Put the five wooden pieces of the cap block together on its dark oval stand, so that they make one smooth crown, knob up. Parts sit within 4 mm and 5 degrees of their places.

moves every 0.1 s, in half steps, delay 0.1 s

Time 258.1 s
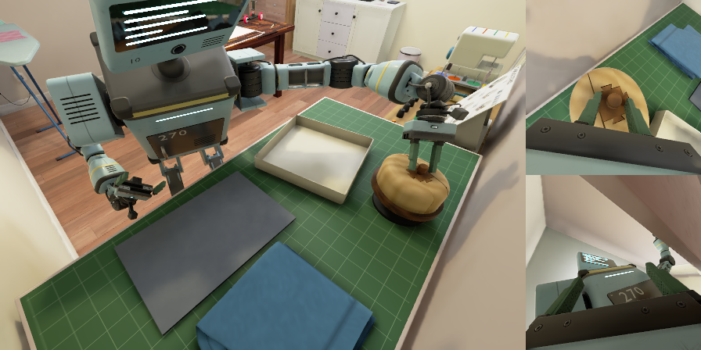C546 R402643389571431485570566528110e320642447 L608615369488575435401498515042e570588466

L500468500500500500540
L500446503500500500540
L501426508500500500540e499472489
L505416522500500500540e497470497
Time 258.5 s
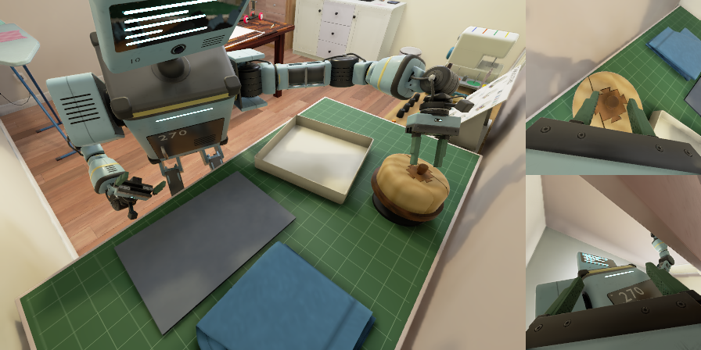C546 R402643389571431485570566528110e320642447 L608606370488575435401498515065e570585465

L508414532500500500538e497472497
L508418540e496476502
L508422540e496476499
L508432538e496476499
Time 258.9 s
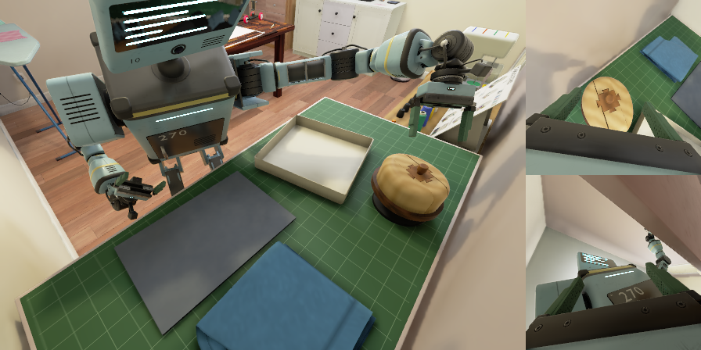C546 R402643389571431485570566528110e320642447 L610587377488575435401498515110e569579465

L506444531
L505462519
L502478510
L501490506
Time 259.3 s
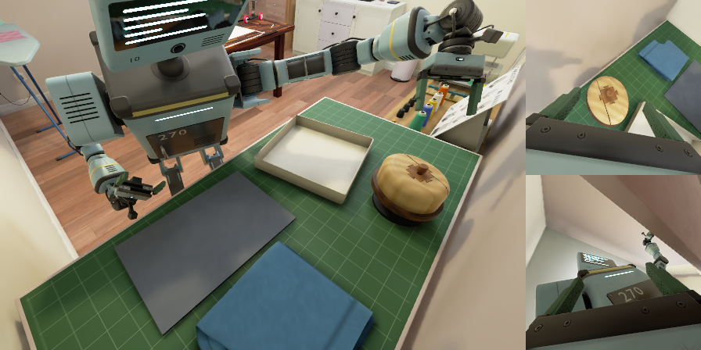C546 R402643389571431485570566528110e320642447 L611577383488575435401497515110e569575464

L500494503
hold
L500500500
hold
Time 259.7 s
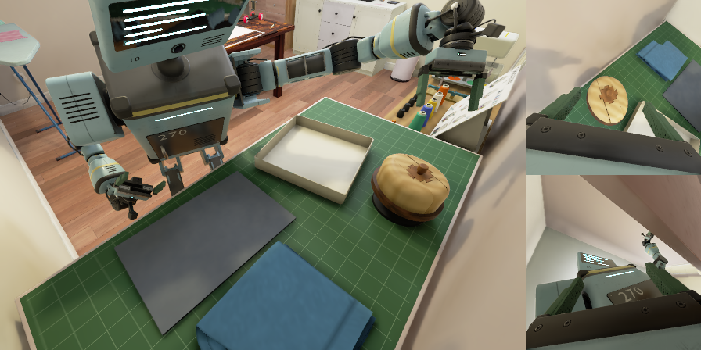C546 R402643389571431485570566528110e320642447 L611576384488575435401497515110e569575464

hold
hold
hold
hold
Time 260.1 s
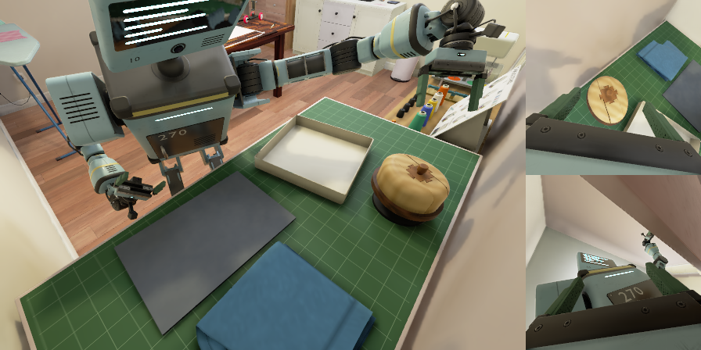C546 R402643389571431485570566528110e320642447 L611576384488575435401497515110e569575464

hold
hold
hold
hold
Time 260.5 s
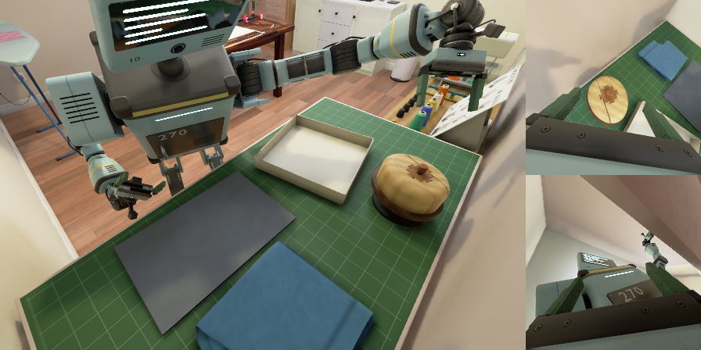C546 R402643389571431485570566528110e320642447 L611576384488575435401497515110e569575464

done
